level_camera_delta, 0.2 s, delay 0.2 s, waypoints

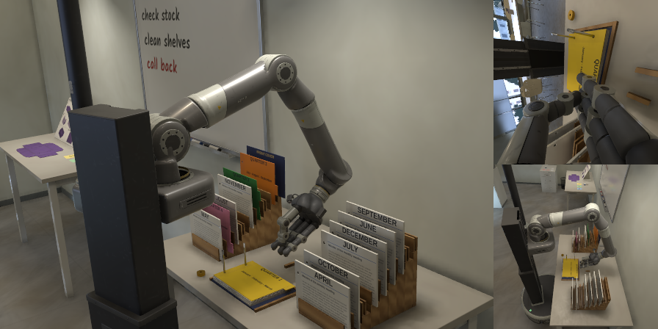R 64 740 1640, -65 61 -44, 49 79 37, 0, tips 0 0 168, 30 10 189, 0 16 190, -30 9 189. Base. Camera 861, -2 28 96, 100 6 0

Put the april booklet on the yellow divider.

R504445466517501473500t500506496i500500500m500496499r500500500 B500500500
